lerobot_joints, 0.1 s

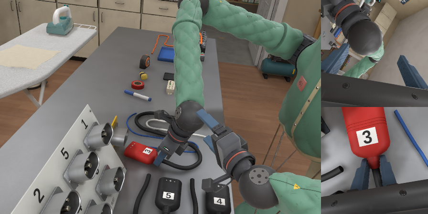R joints 110 -2 -115 97 -92 74 125, 692 230 22, 33 -17 -93, -46 -89 0, 20. L joints 20 98 -29 128 23 33 -2, 597 347 233, 41 -91 4, 36 21 91, 92. Torso joints 539. Camera 768 971 652, -7 -86 -50, -100 3 9
{"right_j1.pos": 109.9, "right_j2.pos": -1.9, "right_j3.pos": -115.3, "right_j4.pos": 97.4, "right_j5.pos": -91.9, "right_j6.pos": 74.3, "right_j7.pos": 125.2, "right_grip.pos": 19, "left_j1.pos": 19.9, "left_j2.pos": 98.1, "left_j3.pos": -29.2, "left_j4.pos": 128.4, "left_j5.pos": 23.4, "left_j6.pos": 33.5, "left_j7.pos": -1.9, "left_grip.pos": 84, "t1.pos": 539.4}

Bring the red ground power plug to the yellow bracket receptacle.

{"right_j1.pos": 112.1, "right_j2.pos": 0.0, "right_j3.pos": -113.7, "right_j4.pos": 101.7, "right_j5.pos": -92.8, "right_j6.pos": 71.9, "right_j7.pos": 128.2, "right_grip.pos": 0, "left_j1.pos": 17.8, "left_j2.pos": 94.5, "left_j3.pos": -25.7, "left_j4.pos": 128.7, "left_j5.pos": 18.5, "left_j6.pos": 30.3, "left_j7.pos": 2.1, "left_grip.pos": 84, "t1.pos": 539.8}
